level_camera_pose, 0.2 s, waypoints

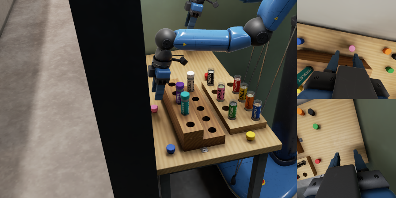R 141 657 1442, -29 96 -2, -8 0 100, 44. L -25 721 1004, -20 98 -4, -19 0 98, 44. Base. Camera 832, -5 60 80, 100 8 0
R535664611471596498492500600044 L494680501480598496481500598044 B500500500

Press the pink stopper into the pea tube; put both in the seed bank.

R535664611472596497491500600044 L491689505479598498481498598044
